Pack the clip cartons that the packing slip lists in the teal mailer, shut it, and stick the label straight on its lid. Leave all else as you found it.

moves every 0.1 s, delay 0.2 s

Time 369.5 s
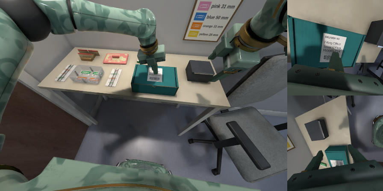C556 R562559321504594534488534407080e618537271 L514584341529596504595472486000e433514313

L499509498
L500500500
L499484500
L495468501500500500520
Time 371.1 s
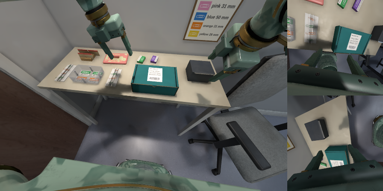C556 R562558321504594534488534407080e618537272 L474559345529596503595472486080e401505300

hold
hold
hold
hold
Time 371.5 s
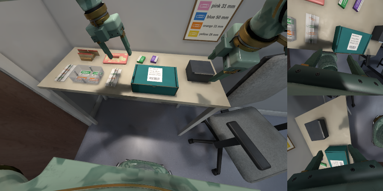C556 R562558321504594534488534407080e618537271 L474559345528596503595472486080e401505300

hold
hold
hold
hold
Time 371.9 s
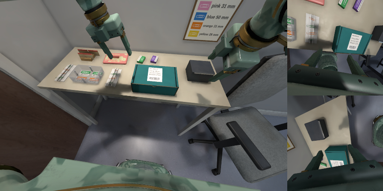C556 R562558321504594534488534407080e618537271 L474559345528596503595472486080e401505300

hold
hold
hold
hold
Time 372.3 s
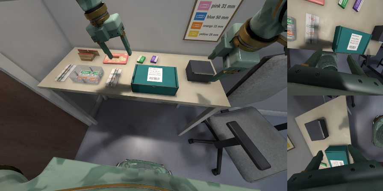C556 R562558321504594534488534407080e618537271 L474559345528596503595472486080e401505300

done
